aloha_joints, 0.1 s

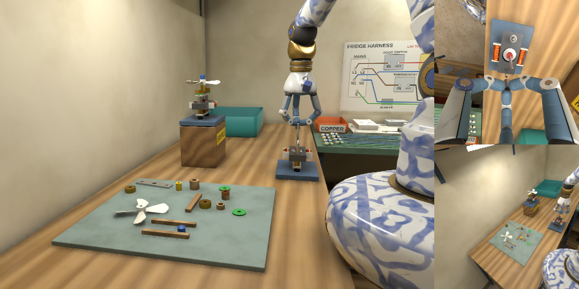R joints 55 24 5 107 -3 49 -38, 337 -341 128, 0 0 -100, 98 -19 0, 8, tips 0 -11 131, 11 6 131, -10 5 132. Torso joints 491. Base. Camera 211 558 290, 37 -90 -24, -92 -38 -1
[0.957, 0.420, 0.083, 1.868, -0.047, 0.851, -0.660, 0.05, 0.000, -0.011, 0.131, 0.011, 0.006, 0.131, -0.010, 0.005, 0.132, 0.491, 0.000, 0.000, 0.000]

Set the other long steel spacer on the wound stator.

[0.959, 0.417, 0.084, 1.874, -0.045, 0.843, -0.663, 0.00, 0.000, -0.006, 0.128, 0.004, 0.002, 0.126, -0.002, 0.001, 0.126, 0.491, 0.000, 0.000, 0.000]
